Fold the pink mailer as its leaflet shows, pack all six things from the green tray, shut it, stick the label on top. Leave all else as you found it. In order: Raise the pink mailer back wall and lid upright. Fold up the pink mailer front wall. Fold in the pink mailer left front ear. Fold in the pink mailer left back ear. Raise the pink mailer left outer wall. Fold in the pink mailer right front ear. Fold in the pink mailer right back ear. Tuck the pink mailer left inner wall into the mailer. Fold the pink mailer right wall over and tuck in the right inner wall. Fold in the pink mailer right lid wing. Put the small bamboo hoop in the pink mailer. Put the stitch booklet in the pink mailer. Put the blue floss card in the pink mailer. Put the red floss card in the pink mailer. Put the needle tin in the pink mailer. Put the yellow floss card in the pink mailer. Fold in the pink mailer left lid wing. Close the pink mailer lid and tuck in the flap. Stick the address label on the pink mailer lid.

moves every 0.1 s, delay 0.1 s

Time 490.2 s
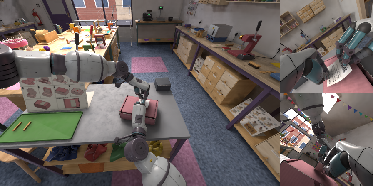C542 R501620354514553584508415552000t521550652i530567654m506568654e573658224 L507625377514599499401514505000t519448652i525436655m509444578e390534321 E500542

Rt499504499
hold
L500501499
L500503500
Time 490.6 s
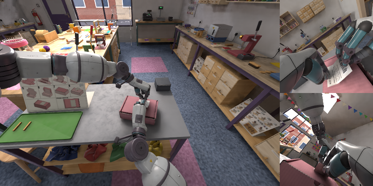C542 R501620354514553584508415552000t521550652i530567654m506568654e573658224 L507625377514599499401514505000t519448652i525436655m509444578e390535321 E500542

Rm500498500 L500506500
Rt500504499 L500509500
hold
Rt500505498 L500509500
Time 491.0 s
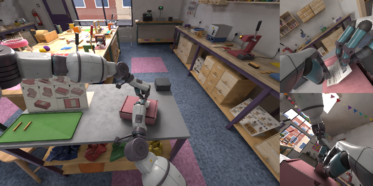C542 R501620355514553584508415552000t520549653i530567654m506568655e574658225 L507626378514599500401514505000t519448652i525436655m509444578e390535322 E500542

Ri500497499
hold
hold
Rt501505499
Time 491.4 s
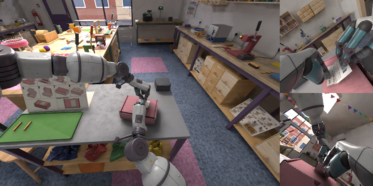C542 R501620355514553584508415552000t520549652i530567654m506568655e574658225 L507626378514599500401514505000t519448652i525436655m509444578e390535322 E500542

hold
hold
Rt500502499i500498499
Rt500500499i500499500m500499500
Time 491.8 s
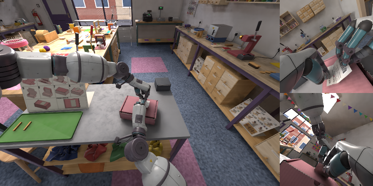C542 R501620354514553584508415552000t521550653i530567654m506568655e574658225 L507626378514599500401514505000t519448652i525436655m509444578e390535322 E500542

Rt500499500i500501500m500501500
hold
Rt500499500i500502500m500502500
Rt500499500i500502500m500502500
Rt500496500i500504500m500505500
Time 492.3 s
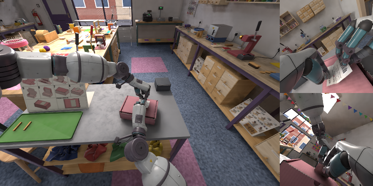C542 R501620354514553584508415552000t520548653i530568654m506569655e574658225 L507626378514599500401514505000t519448652i525436655m509444578e390535322 E500542

Rt500495500m500504500
Rt500496499
hold
R500500498
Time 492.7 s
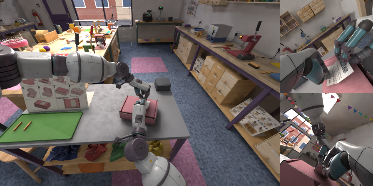C542 R501620354514553584508415552010t520542653i530572654m506573655e574658225 L507626378514599500401514505000t519448652i525436655m509444578e390535322 E500542

R499500493
R497500488t500502500
R497498485t500504499
R501495482499499500500t500505499
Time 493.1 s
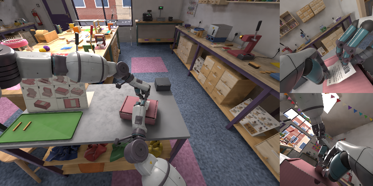C542 R501621352514553584508415552013t520539653i530572654m506573655e574658223 L507626377514599499401514505000t520448652i525436655m509444578e390535321 E500542

R508491480497496500500t500506499
R518489481494493501500t500505499e531494492 L500508502
R528489487493491501500t500501500i500501500m500501500e546489498
R536491494493491501500t500498501i500502501e555484502 L501509501
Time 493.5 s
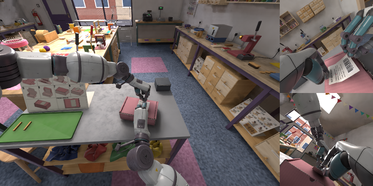C542 R504618345510556582506417556008t521545652i530572654m506573655e580657219 L507626378514599500401514505000t519447652i525436655m509444578e390535322 E500542

R541493499493492500500t500497501e561479503 L500509501
R544495504494492500500e564474504
R545497506494493500500e566468504
R546498507495493500500e567462503
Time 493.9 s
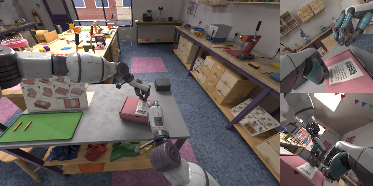C542 R520615343500564577499423564011t521542653i530574655m506574655e604649220 L507626378514599500401514505000t519448652i525436655m509444578e390535322 E500542

R546498508495493499500e567456501
R545498508494493499500e565450499 L500510501
R545497508494493500500e563443497
R536498507496495500500e548452496 L500509501
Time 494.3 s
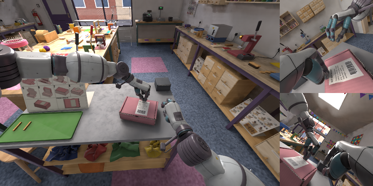C542 R538614346493569572491428569012t521542653i530574655m506574655e632631220 L507626378514599500401514505000t519448652i525436655m509444578e390535322 E500542

R519500504498498500500
R504501502t501499500
hold
hold
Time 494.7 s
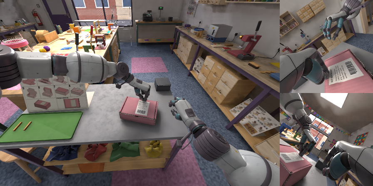C542 R548613347489572569489430571012t521542653i530574655m506574655e644618219 L507626378514599500401514505000t519447652i525436655m509444578e390535322 E500542

hold
hold
R501502503
hold
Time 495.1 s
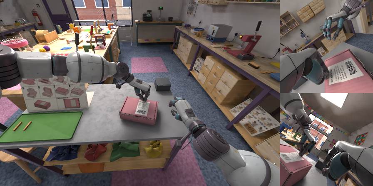C542 R547613347489572569489430571012t522541653i530574655m506574655e644619219 L507626378514599500401514505000t519448652i525436655m509444578e390535322 E500542

hold
hold
hold
L500507501
L500506501
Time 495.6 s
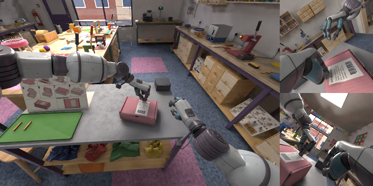C542 R548613347489572569489430571012t522541653i530574655m506574655e644619219 L507626378514599500401514505000t519447652i525436655m509444578e390535322 E500542

L500505501
L500505500
L499504496
L498504490
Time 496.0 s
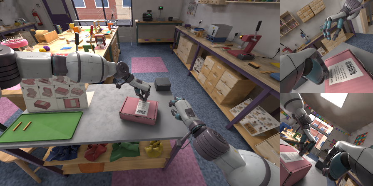C542 R548613347489572569489430571012t522541653i530574655m506574655e644619219 L507626377514599500401514505000t519448652i525436655m509444578e390535321 E500542

L498504486
L497504485
L497504485
L497504485
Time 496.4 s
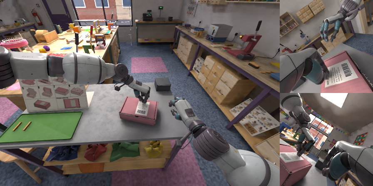C542 R548613347489572569489430571012t522541653i530574655m506574655e644619219 L506626372514599500401514505000t518447652i525436655m509444578e387534320 E500542

L497504485499501500500
L497504485
L497504485
L497504485
